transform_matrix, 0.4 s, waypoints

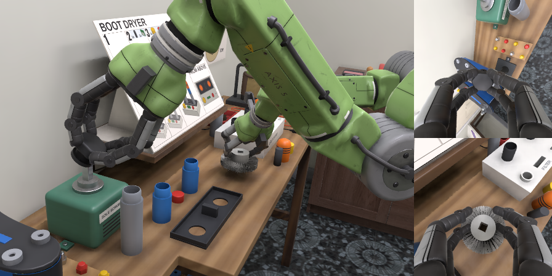R 476 -150 77, 41 -48 -78, -76 -65 0, 35, tips 18 -26 147, 18 25 146, -18 30 148, -18 -30 148. L 527 403 283, 59 17 -79, -79 -7 -61, 14, tips 19 14 146, 18 -16 146, -18 -16 146, -18 15 146. Base. Camera 239 798 492, 30 -88 -38, -93 -35 7
right matrix: 0.503 -0.759 0.413 0.476 -0.590 -0.651 -0.478 -0.150 0.632 -0.003 -0.775 0.077; gripper: 0.035; thumb: 0.018 -0.026 0.147; index: 0.018 0.025 0.146; middle: -0.018 0.030 0.148; ring: -0.018 -0.030 0.148
left matrix: 0.162 -0.791 0.589 0.527 -0.983 -0.075 0.171 0.403 -0.091 -0.607 -0.790 0.283; gripper: 0.014; thumb: 0.019 0.014 0.146; index: 0.018 -0.016 0.146; middle: -0.018 -0.016 0.146; ring: -0.018 0.015 0.146
base: 0.000 0.000 0.000

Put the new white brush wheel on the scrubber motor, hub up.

right matrix: 0.504 -0.759 0.413 0.477 -0.587 -0.651 -0.481 -0.148 0.634 0.000 -0.773 0.167; gripper: 0.036; index: 0.018 0.026 0.147; middle: -0.018 0.020 0.146; ring: -0.018 -0.021 0.146
left matrix: 0.163 -0.791 0.589 0.527 -0.983 -0.075 0.171 0.403 -0.091 -0.607 -0.790 0.283; gripper: 0.000; thumb: 0.017 0.001 0.140; index: 0.023 0.002 0.139; middle: -0.013 0.003 0.138; ring: -0.013 -0.004 0.138
